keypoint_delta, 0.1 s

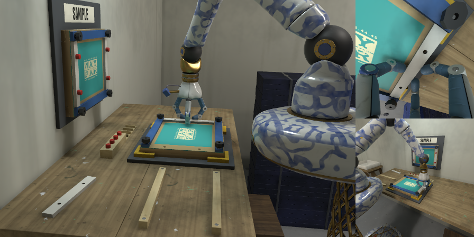R 49 346 1213, 0 100 3, 11 -3 99, 31, tips 0 -28 133, 18 12 132, -18 12 131. Base. Camera 384, 1 27 96, 100 -3 0

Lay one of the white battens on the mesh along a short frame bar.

R500500500499500488501500512t500497500i507503501m493503501 B500500500
